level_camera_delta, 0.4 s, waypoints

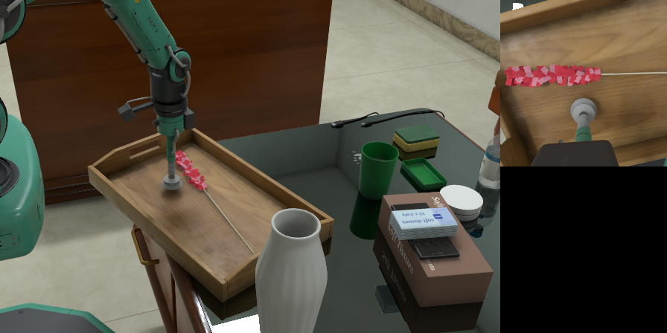R -142 748 1051, -1 100 -4, 52 -2 -85, 40. Camera 775, 2 55 83, 100 -3 0

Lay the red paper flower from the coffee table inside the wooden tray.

R488519511505500498500
